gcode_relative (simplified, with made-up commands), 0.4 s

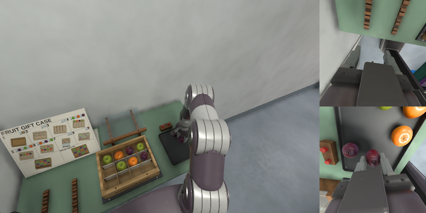R 413 -363 76, 1 -1 -100, -92 -38 0, 43. L 244 406 169, -1 0 -100, 0 -100 0, 70. Base. Camera 16 -33 884, 63 -28 -72, -40 -92 0

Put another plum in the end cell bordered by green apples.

T1 G91 G1 X-1.2 Y53.6 Z50.4 A0.0 B0.0 C0.0 S41.1
T2 G91 G1 X-0.4 Y-0.2 Z0.2
